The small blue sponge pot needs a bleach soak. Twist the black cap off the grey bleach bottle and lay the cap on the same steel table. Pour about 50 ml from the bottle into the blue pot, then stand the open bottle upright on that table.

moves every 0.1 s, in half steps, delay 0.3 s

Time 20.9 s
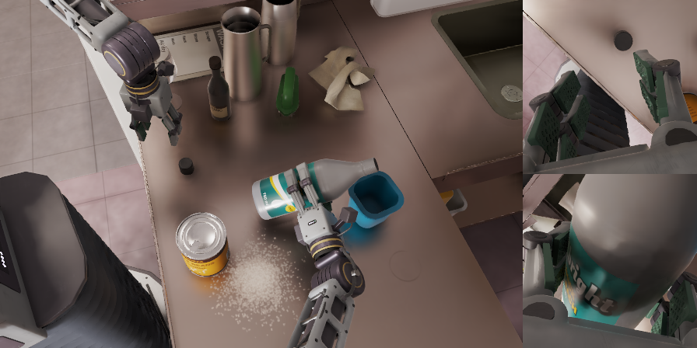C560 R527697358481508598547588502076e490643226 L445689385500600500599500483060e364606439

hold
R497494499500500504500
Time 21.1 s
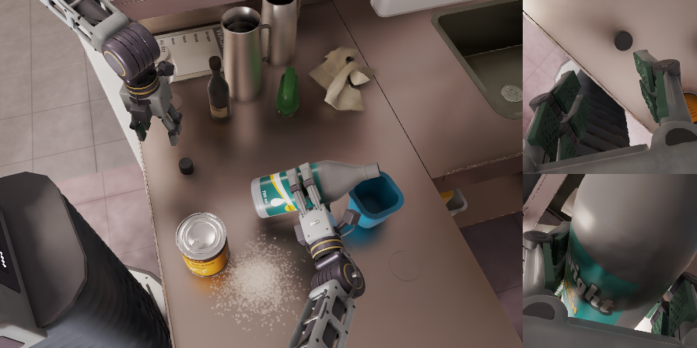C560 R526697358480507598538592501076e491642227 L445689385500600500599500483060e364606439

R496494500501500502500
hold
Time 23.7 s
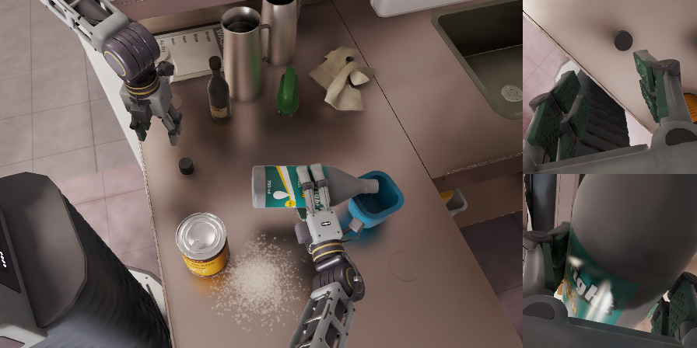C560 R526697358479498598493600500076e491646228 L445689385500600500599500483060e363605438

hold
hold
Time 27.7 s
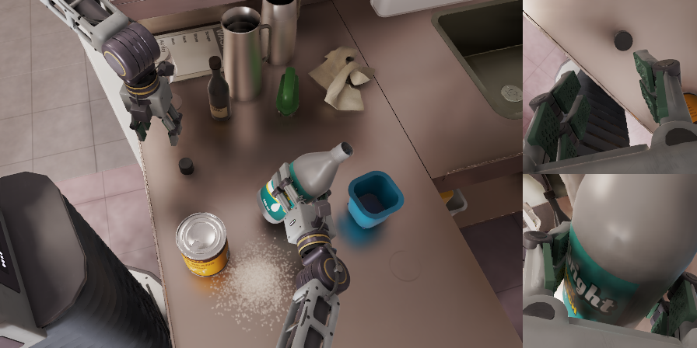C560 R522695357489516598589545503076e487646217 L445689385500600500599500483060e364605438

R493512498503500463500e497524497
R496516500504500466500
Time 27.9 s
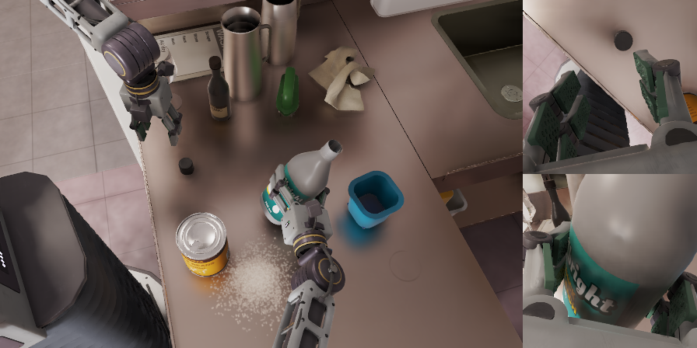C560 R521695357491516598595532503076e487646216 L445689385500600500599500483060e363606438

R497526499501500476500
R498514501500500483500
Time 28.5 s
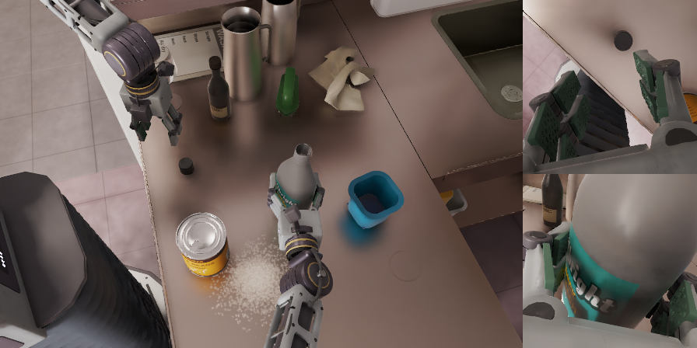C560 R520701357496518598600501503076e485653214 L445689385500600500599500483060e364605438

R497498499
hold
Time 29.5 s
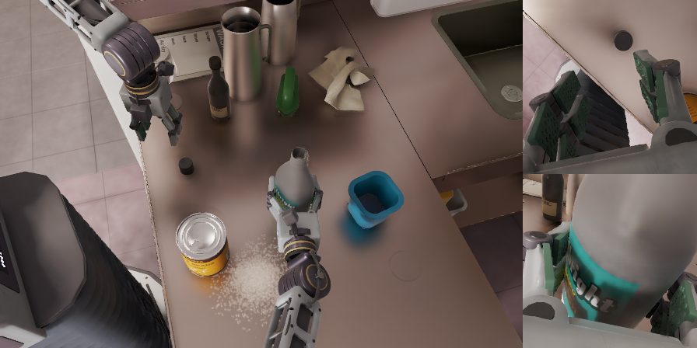C560 R520703357497518598600500503076e485654215 L445689385500600500599500483060e364605438

hold
hold
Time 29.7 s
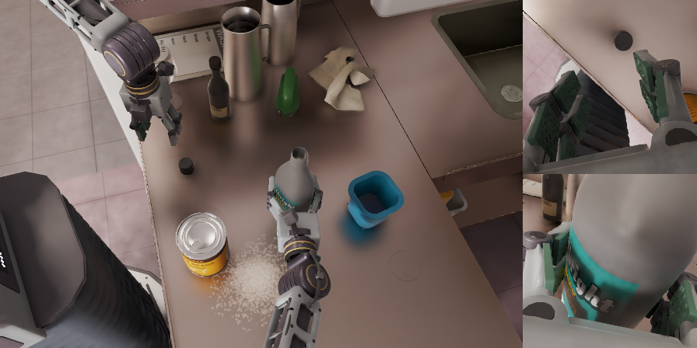C560 R520703357497518598600500503076e485654215 L445689385500600500599500483060e364605438

hold
hold
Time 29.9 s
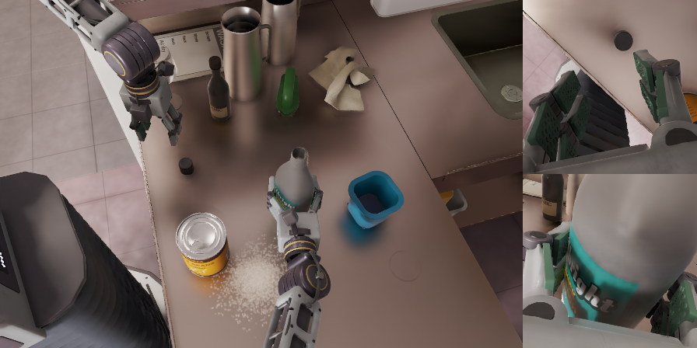C560 R520703357497518598600500503076e485654215 L445689385500600500599500483060e364605438

hold
hold
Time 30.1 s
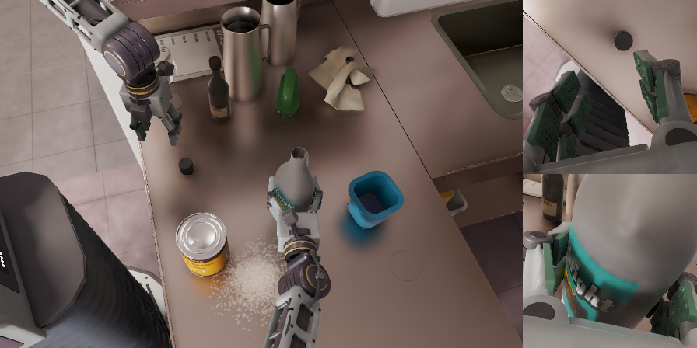C560 R520703357497518598600500503076e485654215 L445689385500600500599500483060e364605438

hold
hold
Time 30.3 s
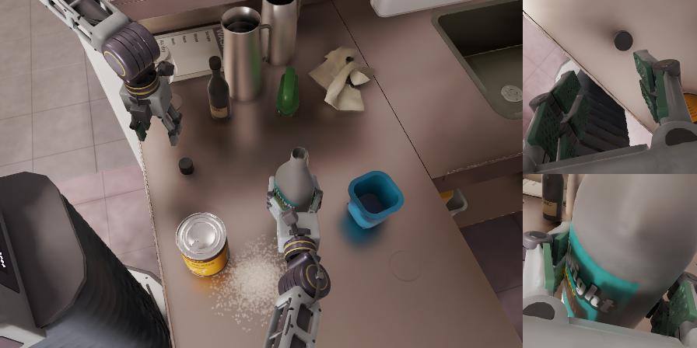C560 R520703357497518598600500503076e485654215 L445689385500600500599500483060e364605438

hold
R497496499
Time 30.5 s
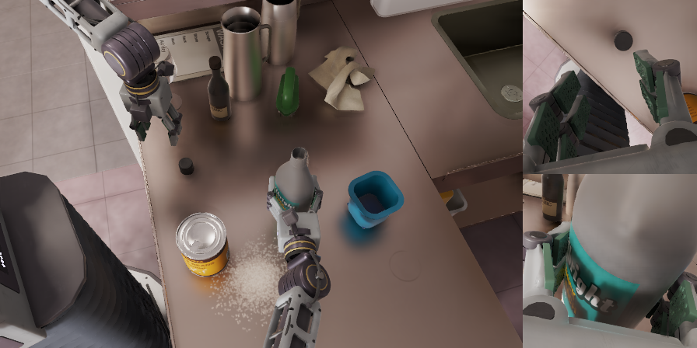C560 R520703357497518598600500503076e485654215 L445689385500600500599500483060e364605438

hold
hold
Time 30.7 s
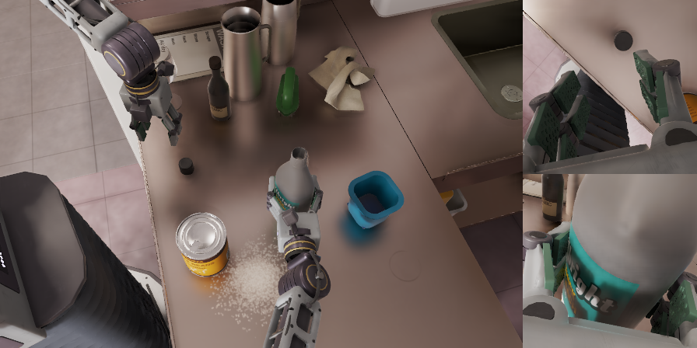C560 R520703357497518598600500503076e485654215 L445689385500600500599500483060e364605438

hold
hold
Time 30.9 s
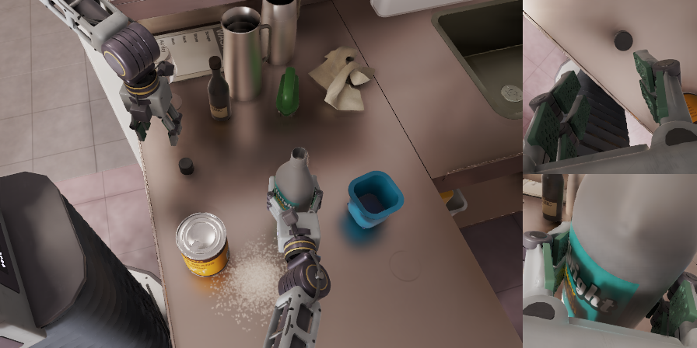C560 R520703357497518598600500503076e485654215 L445689385500600500599500483060e364605438

hold
hold
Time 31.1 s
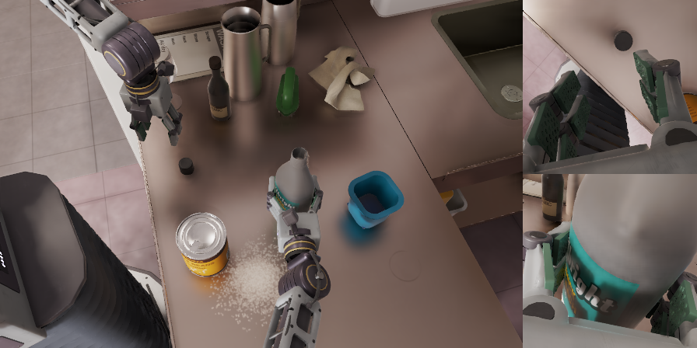C560 R520703357497518598600500503076e485654215 L445689385500600500599500483060e364605438

hold
R497496499500500500536
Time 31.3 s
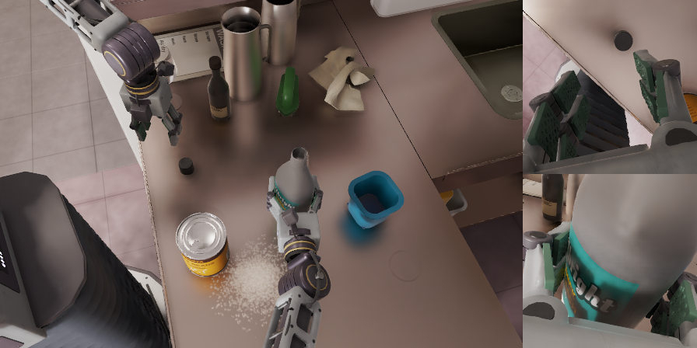C560 R520703357497518598600500503076e485654215 L445689385500600500599500483060e364605438

hold
hold
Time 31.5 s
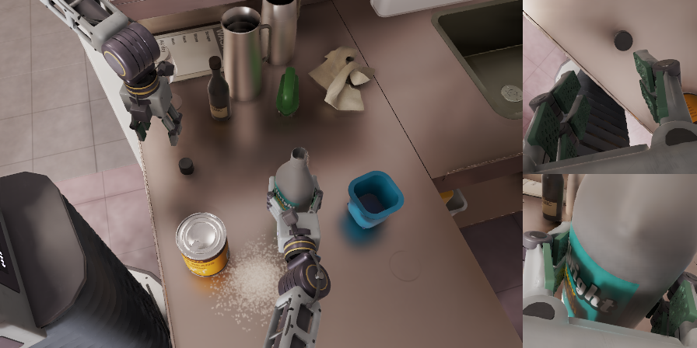C560 R520703357497518598600500503076e485654215 L445689385500600500599500483060e364605438

hold
hold
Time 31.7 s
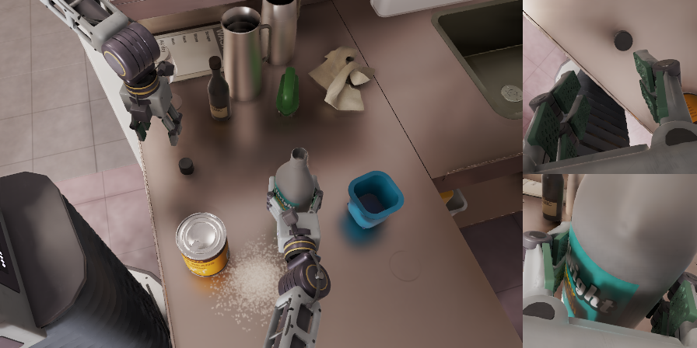C560 R520703357497517598600500503087e485654214 L445689385500600500599500483060e364605438

hold
R497498499
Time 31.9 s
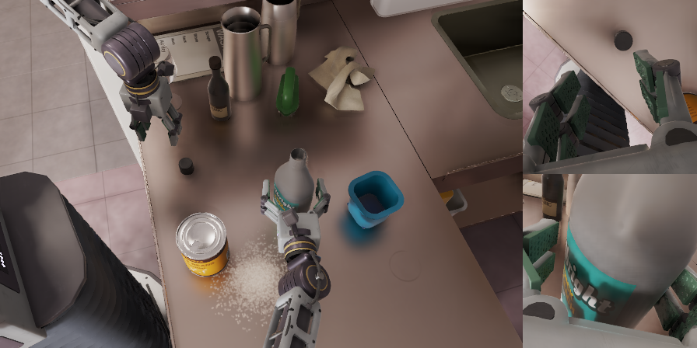C560 R520703357497518598600500503112e485654214 L445689385500600500599500483060e364605438

R499496486
R499494470
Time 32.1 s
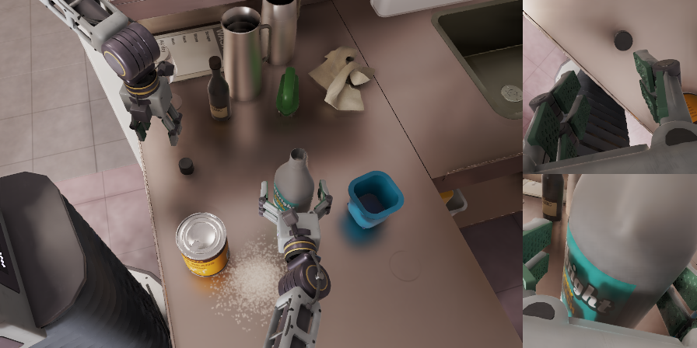C560 R520703357497518598600500503112e485654215 L445689385500600500599500483060e364605438

R499490449
R502486433
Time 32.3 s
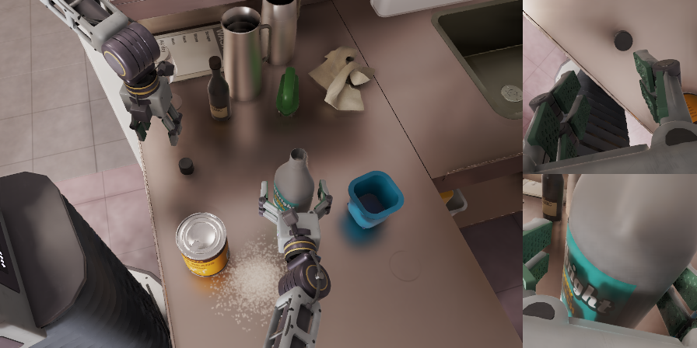C560 R520703357496518598600500503112e485654214 L445689385500600500599500483060e364605438

R502478422
R501472420
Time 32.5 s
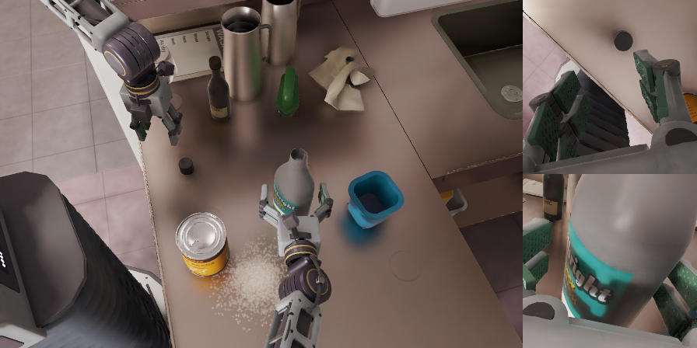C560 R520703353497518598600500503112e483653210 L445689385500600500599500483060e364605438

R501466426
R501466437
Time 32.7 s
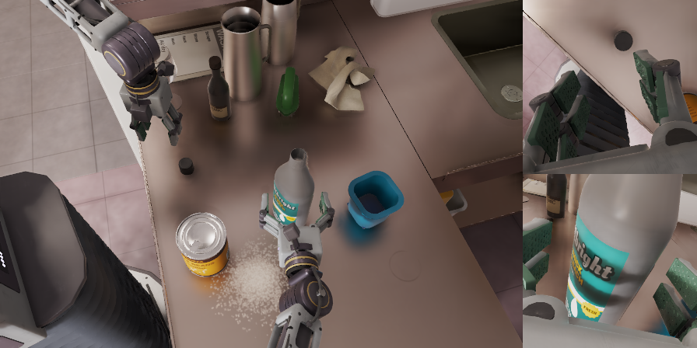C560 R520701345497518598600500503112e480651203 L445689385500600500599500483060e364605438

R501470452
R498478468
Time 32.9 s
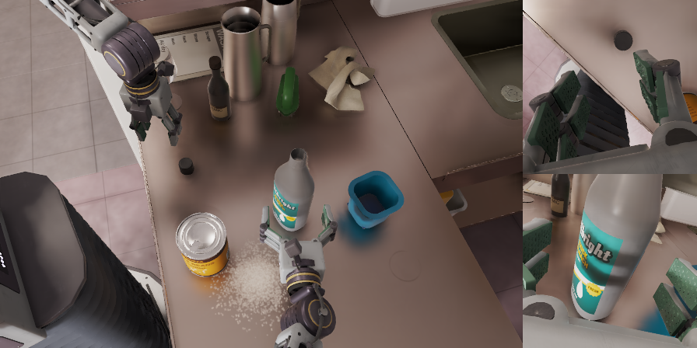C560 R521698337497518598600500503112e476649197 L445689385500600500599500483060e364605438

R499486486
hold
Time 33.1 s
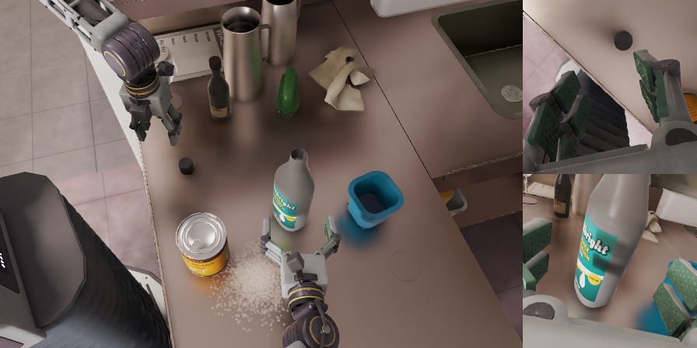C560 R521695330497518598600500503112e473647193 L445689385500600500599500483060e364605438

hold
hold
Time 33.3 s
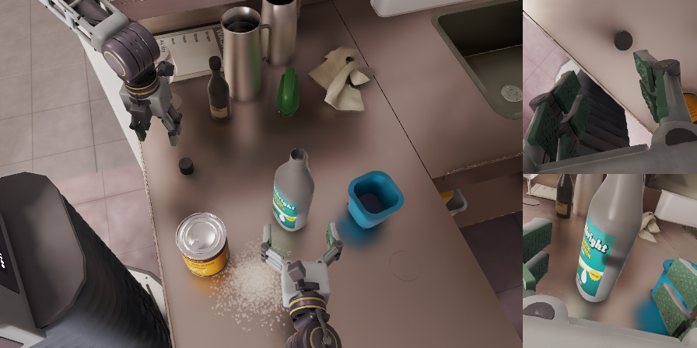C560 R521693327497518598600500503112e471646192 L445689385500600500599500483060e364605438

hold
hold
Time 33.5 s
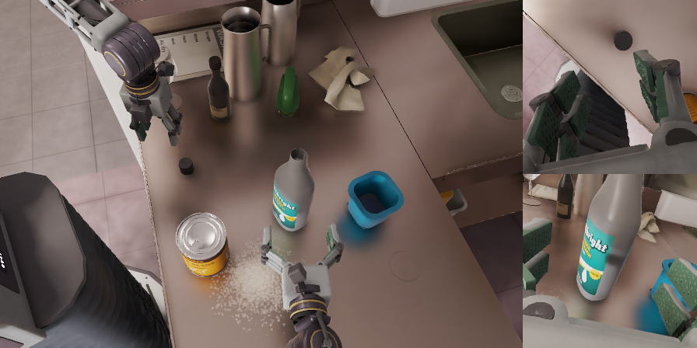C560 R521693327497518598600501503112e471647192 L445689385500600500599500483060e364605438

hold
hold
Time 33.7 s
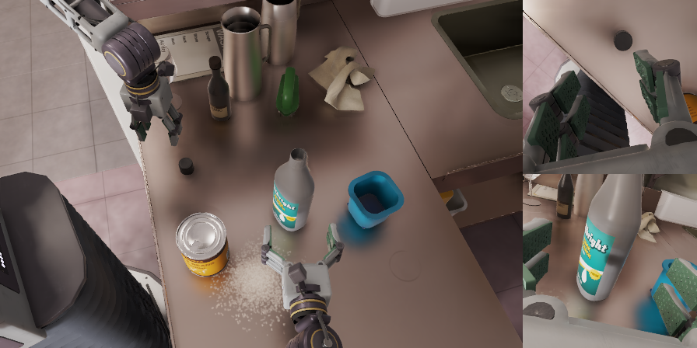C560 R521693327497518598600501503112e471647192 L445689385500600500599500483060e364605438

hold
hold
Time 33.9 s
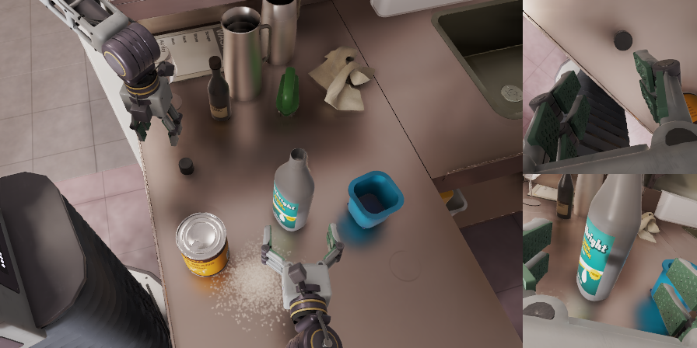C560 R521693327497518598600500503112e471647192 L445689385500600500599500483060e364605438

hold
hold
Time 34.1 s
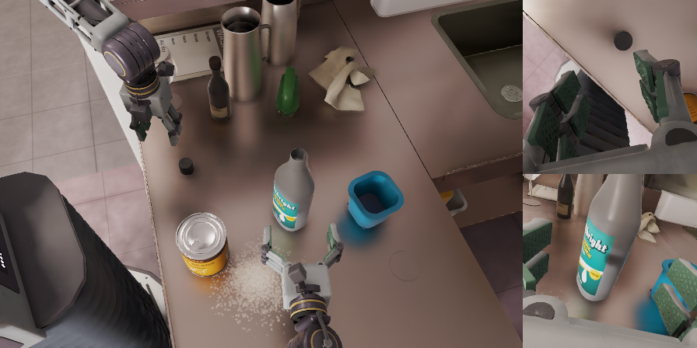C560 R521693327497518598600500503112e471647192 L445689385500600500599500483060e364605438

hold
hold
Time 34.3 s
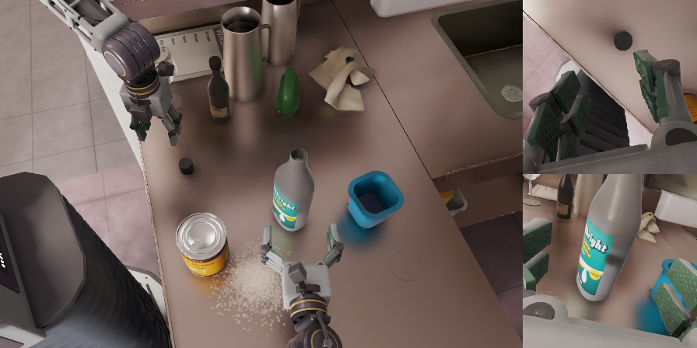C560 R521693327497518598600500503112e471647192 L445689385500600500599500483060e364605438

hold
hold
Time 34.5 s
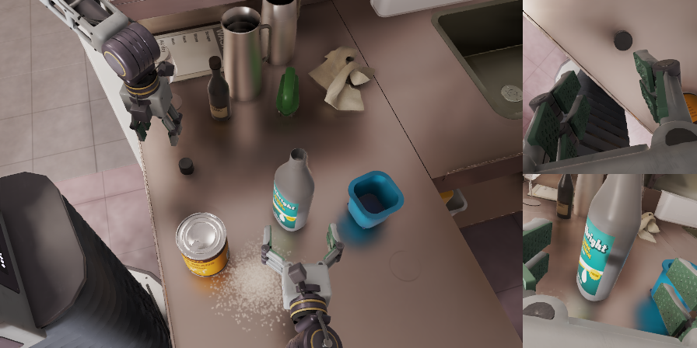C560 R521693327497518598600500503112e471647192 L445689385500600500599500483060e364605438

hold
hold
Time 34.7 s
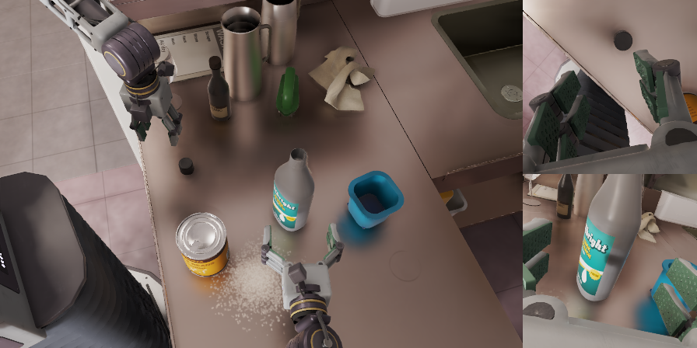C560 R521693327497518598600500503112e471647192 L445689385500600500599500483060e364605438

hold
hold
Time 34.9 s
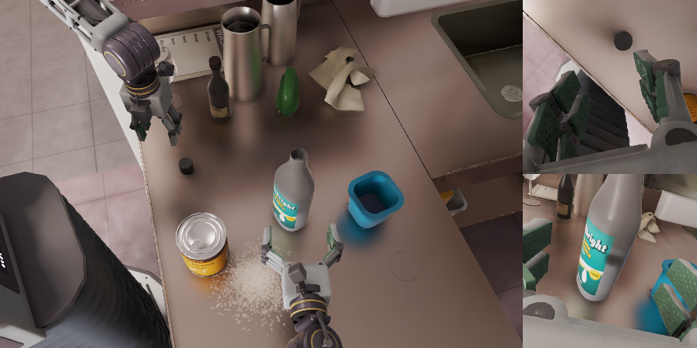C560 R521693327497518598600500503112e471647192 L445689385500600500599500483060e364605438

done
